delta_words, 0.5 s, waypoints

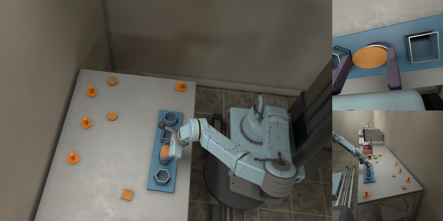R 75 1196 569, -54 84 8, 13 -1 99, 61. Base. Camera 1276, 5 85 52, 100 -6 0

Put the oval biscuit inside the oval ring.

R right 3 down 10 near 1 close 6
